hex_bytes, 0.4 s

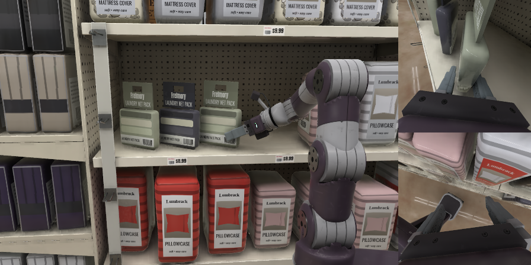R 742 415 838, -20 93 31, 85 0 52, 94. L 111 246 968, -79 46 40, 46 2 89, 41. Camera 685, 0 24 97, 100 0 0

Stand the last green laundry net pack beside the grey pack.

8008008008008008000007F37FA807800800800A25
